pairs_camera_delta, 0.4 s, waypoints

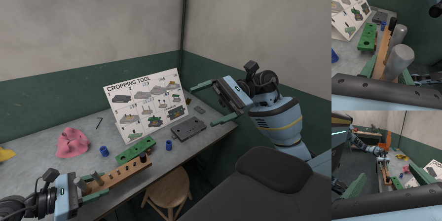R 111 -15 372, -92 34 -18, -39 -81 44, 110. L -212 246 427, 74 4 67, 54 54 -64, 50. Base. Head -32 39. Camera 545, 0 -78 -63

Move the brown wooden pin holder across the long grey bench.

R: position x=+0 y=+0 z=+0 | L: position x=+7 y=+32 z=+28 rotation rx=+0.6 ry=+0.9 rz=+0.1 grip=-10 | base forward=+0 left=+0 turn_left=+0.0
